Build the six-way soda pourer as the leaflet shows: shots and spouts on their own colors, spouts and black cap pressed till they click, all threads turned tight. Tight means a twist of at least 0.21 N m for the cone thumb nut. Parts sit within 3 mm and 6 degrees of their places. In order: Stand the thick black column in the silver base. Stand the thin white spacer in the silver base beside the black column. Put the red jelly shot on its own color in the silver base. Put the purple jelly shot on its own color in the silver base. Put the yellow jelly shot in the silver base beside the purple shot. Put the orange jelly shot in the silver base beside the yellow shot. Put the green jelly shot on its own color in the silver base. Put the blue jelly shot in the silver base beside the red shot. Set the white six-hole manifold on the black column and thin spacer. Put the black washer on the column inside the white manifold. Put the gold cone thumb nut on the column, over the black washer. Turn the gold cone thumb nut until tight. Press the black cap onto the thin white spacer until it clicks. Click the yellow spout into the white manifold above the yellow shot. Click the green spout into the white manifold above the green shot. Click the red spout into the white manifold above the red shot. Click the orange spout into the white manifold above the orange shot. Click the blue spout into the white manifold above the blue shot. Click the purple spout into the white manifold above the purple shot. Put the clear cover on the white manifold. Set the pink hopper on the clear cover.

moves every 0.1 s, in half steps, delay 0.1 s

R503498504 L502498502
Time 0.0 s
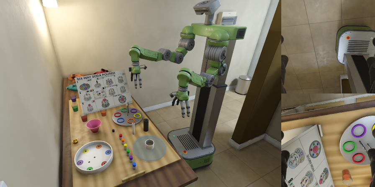C528 R489628537500600500527500404126t518426647i518574647m482574647r482426647e550581583 L567651473500600500473500596126t518574647i518426647m482426647r482574647e622616520

B502498503
B506492511
B513484522
B520476534
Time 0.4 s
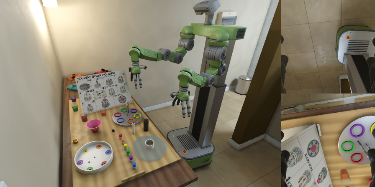C528 R489628535500600501529501404126t518426647i518574647m482574647r482426647e549581582 L568651473500600500471500596126t518574647i518426647m482426647r482574647e622615521

B526470544
B532464553
B537459560
B540455566
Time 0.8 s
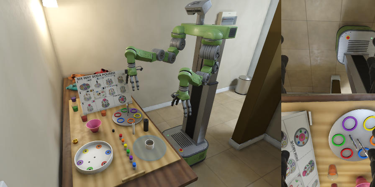C528 R480628523500600500544500410126t518426647i518574647m482574647r482426647e531581578 L568651474500600500455500590126t518574647i518426647m482426647r482574647e613615530

B543452571
B545450574
B546450575
B545451574
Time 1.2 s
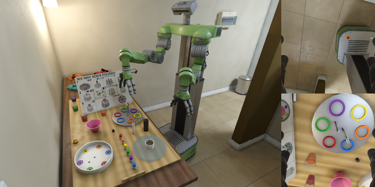C528 R473628506500600500561500421126t518426647i518574647m482574647r482426647e515581571 L569651475500600500439500579126t518574647i518426647m482426647r482574647e604615537

B544452572
B541454567
B537458562
B532463554
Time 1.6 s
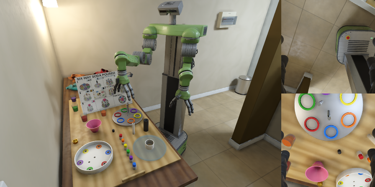C528 R468628483500600500578500437126t518426647i518574647m482574647r482426647e493581555 L569651476500600500422500563126t518574647i518426647m482426647r482574647e588615546

B527470545
B521476535
B515483525
L504500501 B508490514
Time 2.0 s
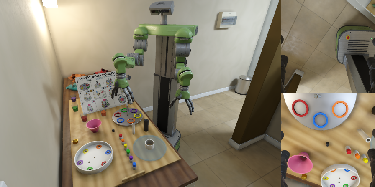C528 R468629472500600500584500446126t518426647i518574647m482574647r482426647e485581547 L569651476500600500416500554126t518574647i518426647m482426647r482574647e580615548

hold
hold
hold
hold
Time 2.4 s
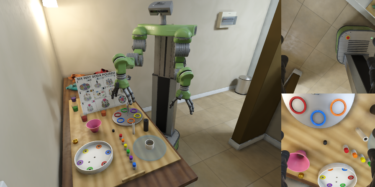C528 R469628472500600500585500447126t518426647i518574647m482574647r482426647e484581546 L570651476500600500415500553126t518574647i518426647m482426647r482574647e579615548

hold
hold
hold
hold
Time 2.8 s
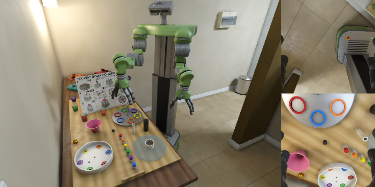C528 R469628471500600500585500447126t518426647i518574647m482574647r482426647e484581546 L570651476500600500415500553126t518574647i518426647m482426647r482574647e579615548

hold
R473492508e485500496 L479498495500512500500
R441484511t500503500i500498500m500498500r500502500e469498495 L455500487500524500500t500497500i500503500m500503500r500497500e494498485
R413480514t500508500i500492500m500492500r500508500e455486497 L442500481500530500500t500492500i500509500m500509500r500491500
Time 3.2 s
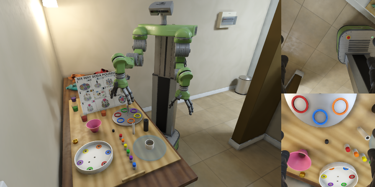C528 R466627472500600500585500447126t518426647i518574647m482574647r482426647e483581546 L567651475500600500419500558126t518574647i518426647m482426647r482574647e579616547

R399478516t500512500i500488500m500488500r500512500 L442500481500530500500t500488500i500512500m500512500r500488500
R396476522t500510500i500489500m500489500r500511500 L445500482498530500500t500490500i500511500m500511500r500489500
R397474526t500508500i500489500m500489500r500511500 L447500482498530500500t500492500i500511500m500511500r500489500
R399472530t500505500i500489500m500489500r500511500e444478503 L447498482500530502500t500494500i500511500m500511500r500489500
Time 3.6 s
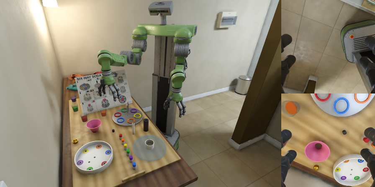C528 R444623475500600500585500447105t518439647i518561647m482561647r482439647e472577546 L554652470501600500434500575105t518561647i518440647m482440647r482560647e575615541

R400472534t500505500i500489500m500489500r500511500 L447498482500530502500t500495500i500511500m500511500r500489500
R401474538t500506500i500489500m500489500r500511500 L447500482498530500500t500494500i500511500m500511500r500489500e475494470
R401474542t500507500i500489500m500489500r500511500e445480511 L447500482498530500500t500493500i500511500m500511500r500489500e476488473
R402476548t500508500i500489500m500489500r500511500e446482515 L445500482498530502500t500492500i500511500m500511500r500489500
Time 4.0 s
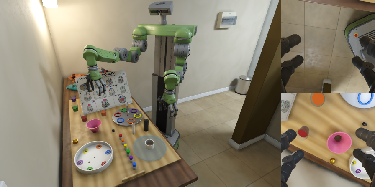C528 R422617482500600500585500447084t518447647i518547647m482547647r482453647e461571548 L543652466501600500453500588084t518553647i518453647m482453647r482547647e570614535

R407476553t500508500i500489500m500489500r500511500e449474520 L447500482500530502500t500491500i500512500m500512500r500488500
R412474558t500509500i500488500m500488500r500512500 L447498482500530500500t500491500i500505500m500505500r500495500
R417474564t500509500i500495500m500495500r500505500 L447498482498530500500t500491500i500505500m500505500r500495500
R420474569t500509500i500495500m500495500r500505500 L447500482498530502500t500491500i500504500m500504500r500496500
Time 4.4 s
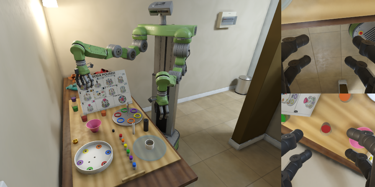C528 R401612493501600500585500447060t518457647i518534647m482534647r482466647e449566552 L531653461501600501474499597062t518542647i518464647m482464647r482536647e564613528

R425474575t500507499i500499499m500499499r500501499 L449500482498530502500t500497499i500508499m500508499r500492499
R432474582t500510498i500482496m500482496r500518496 L449500482498530500500t500482496i500528492m500528492r500472492
R439474587t500502500i500499500m500499500r500501500 L448500480498530500500t500496500i500501500m500501500r500499500
R446478592t500504499i500495499m500495499r500505499e468514541 L451498482500530502500i500493502m500493502r500507502e469472472
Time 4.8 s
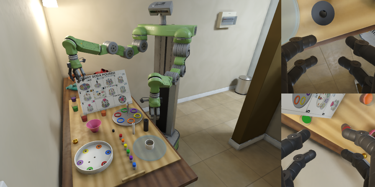C528 R385607509500600500585500447040t518468646i518524645m482524645r482476645e440561561 L519653456501600500497500600031t518528645i518481644m482481644r482519644e557612522

R453484597t500501500i500507501m500507501r500493501e470524543 L457498485500524502500i500486503m500486503r500514503e475470480
R459490600t500501501e478516550 L476498492498514502500e486484488
R466494605t500500501
R474494607
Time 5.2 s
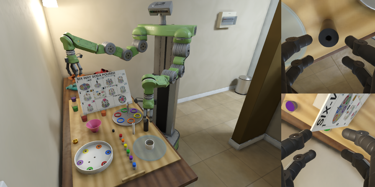C528 R373604533500600500585500447044t518469647i518529646m482530646r482471646e434564575 L511653453500600501512500599048t518532647i518468647m482468647r482532647e552607517

R483500608
R488516605
R492532603
R497544596
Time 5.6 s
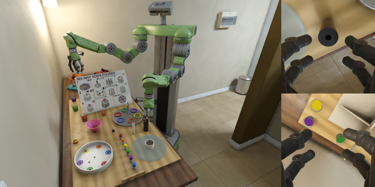C528 R369606553500600499585500447044t518469647i518530646m482530646r482470646e435567585 L511653454500600500511500599048t518532647i518468647m482468647r482532647e552607517

R501552593
R505554594 L502500502
R509552594
R513552595
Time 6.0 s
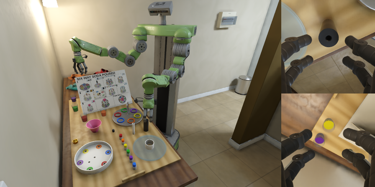C528 R369618574500600500585500447044t518469647i518530646m482530646r482470646e438577596 L511653454500600500511500599048t518532647i518468647m482468647r482532647e552607517

R515554593
R514554591
R516550587
R516540572
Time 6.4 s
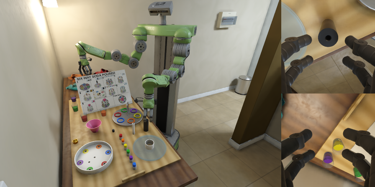C528 R371630594500600500585500447044t518469647i518530646m482530646r482470646e444588606 L511653454500600500511500599048t518532647i518468647m482468647r482532647e552607517

R514528550
R508514527
Re496524503
hold
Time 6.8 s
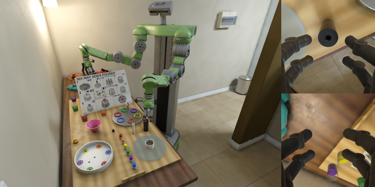C528 R373635603500600500585500447044t518469647i518530646m482530646r482470646e447593612 L511653454500600500511500599048t518532647i518468647m482468647r482532647e552607517

hold
Re498510498
hold
L507498503
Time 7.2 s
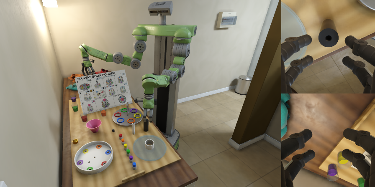C528 R373635603500600500585500447044t518469647i518530646m482530646r482470646e447595611 L511653454500600500511500599048t518532647i518468647m482468647r482532647e552607517

hold
hold
hold
L504516499
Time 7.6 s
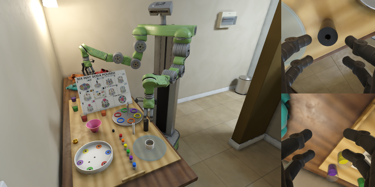C528 R373635603500600500585500447044t518469647i518530646m482530646r482470646e446595611 L511653454500600500511500599048t518532647i518468647m482468647r482532647e552607518

L506532499
L504538499
L502530500
L502518502
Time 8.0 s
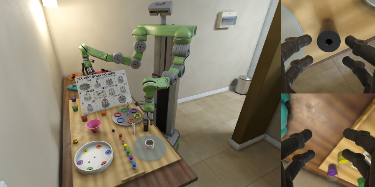C528 R373635603500600500585500447044t518469647i518530646m482530646r482470646e446595611 L512660453500600500511500599048t518532647i518468647m482468647r482532647e552610518

hold
hold
Lt500497500i500503500m500503500r500497500
L504498501500502498500t500491500i500508500m500508500r500492500
Lt500497500i500502500m500502500r500498500
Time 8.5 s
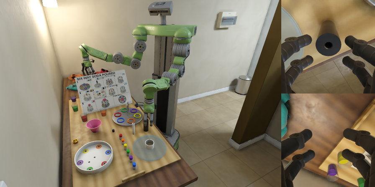C528 R373635603500600500585500447044t518469647i518530646m482530646r482470646e446595611 L512661454500600500511500599047t518531647i518468647m482468647r482532647e552612518

L502500500500500500500t500494498i500509498m500509498r500491498
Lt500497500i500502500m500502500r500498500
Lt500496500i500504500m500504500r500496500
Lt500502501i500503501m500503501r500497501
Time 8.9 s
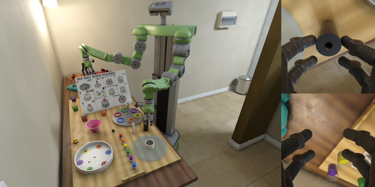C528 R373635603500600500585500447044t518469647i518530646m482530646r482470646e446595611 L512661453500600500512500599033t518524646i518476646m482476646r482524646e552612518

Li500504500m500504500
Lt500493498i500508498m500508498r500492498
Lt500485496i500517494m500516494r500484494
Lt500481493i500523490m500521491r500479491
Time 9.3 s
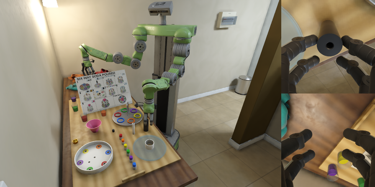C528 R373635603500600500585500447044t518469647i518530646m482530646r482470646e446595611 L512661453500600500512500599030t518524646i518478646m482482645r482518645e552612518

Lt500483494i500524490m500515493
Lt500482494i500526490m500509497
Lt500486496i500520493m500502500r500497500
Lt500491498i500512497m500495503r500505503
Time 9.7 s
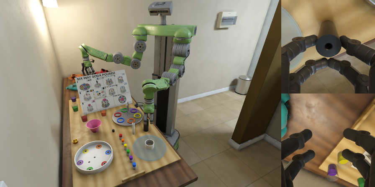C528 R373635603500600500585500447044t518469647i518530646m482530646r482470646e446595611 L512661453500600500512500599028t518522646i518478646m482494641r482506641e552612518

L504494501t500494499i500507499m500491504r500509504
L502470502t500495499i500506499m500490504r500509504
L501444504t500496499i500506498m500493502r500507502
L488426514500508500500e490464500
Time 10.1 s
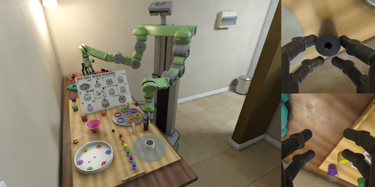C528 R373635603500600500585500447044t518469647i518530646m482530646r482470646e446595611 L512657454500600500512500599030t518522647i518477647m482485645r482515645e552610518

L476420528500518500500
L456426543500530500500i500507498
L442440558500538500500t500494498i500510497m500502499r500498499
L435444565500542500500t500492498i500512497m500504499r500496499
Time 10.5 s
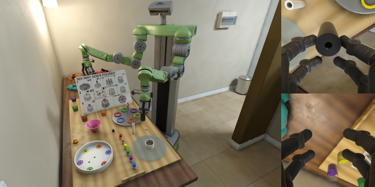C528 R373635603500600500585500447044t518469647i518530646m482530646r482470646e446595611 L504642461500600499528500596030t518522647i518477647m482483645r482517645e549602520

L436446567502542500500t500491497i500514496m500506498r500494498
L437448565502542500500t500490497i500515495m500506498r500494498
L437450565502542502500t500491497i500512496m500502499r500498499
Re498502498 L437460565502540502500t500493498i500509498m500498501r500502501e467458521
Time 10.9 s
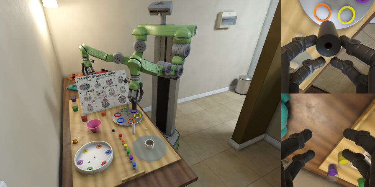C528 R373635603500600500585500447044t518469647i518530646m482530646r482470646e447595611 L489630475501600499557500582029t518522647i518477647m482489643r482511643e543594525

L441472560500538500500t500495498i500507498m500495502r500505502
L453494550500532500500t500496499i500506499m500494502r500506502
L467516536500524500500i500505499
L485514519500512502500i500506498r500502500
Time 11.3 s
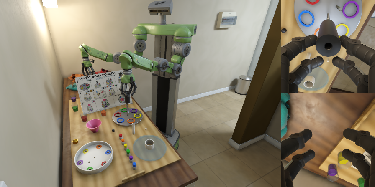C528 R373635603500600500585500447044t518469647i518530646m482530646r482470646e447595611 L477627487501600500576500564030t518523647i518477647m482484645r482516645e536588530

Lt500493498i500511497m500503499r500497499
L504498501502500502500t500492497i500513495m500505498r500495498
Lt500491497i500514495m500506498r500494498
Li500512496m500503499r500497499
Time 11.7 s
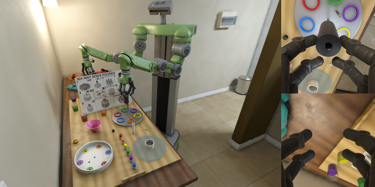C528 R373635603500600500585500447044t518469647i518530646m482530646r482470646e447595611 L476628488500600500579500562029t518522647i518478646m482487644r482512643e535590531

Lm500502500r500498500
L502500500500500498500i500511497m500500501r500500501
L502502500499500494500t500492498i500509498m500498501r500502501
L504506501t500493498i500508498m500497501r500503501
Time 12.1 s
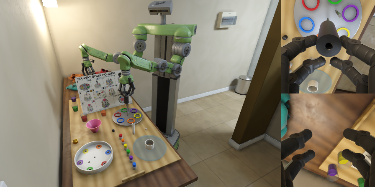C528 R373635603500600500585500447044t518469647i518530646m482530646r482470646e447595611 L475628488501600500579499562029t518522647i518478646m482489644r482511644e535589531

L504510501t500495499i500506499m500496501r500504501
L504512501t500496499i500505499m500495501r500505501
L504510501r500505501
L504506501t500497499i500504499m500496501
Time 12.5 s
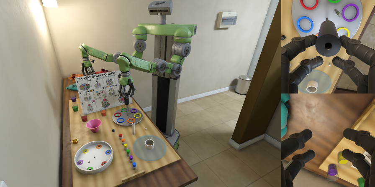C528 R373635603500600500585500447044t518469647i518530646m482530646r482470646e447595611 L476631488503600500579498562030t518522647i518477647m482484645r482516645e534590531

Lt500495498i500509497m500501500r500499500
Lt500492497i500513495m500506498r500494498
Lt500489497i500517495m500510497r500490497
L502502502t500487496i500518494m500510496r500490496
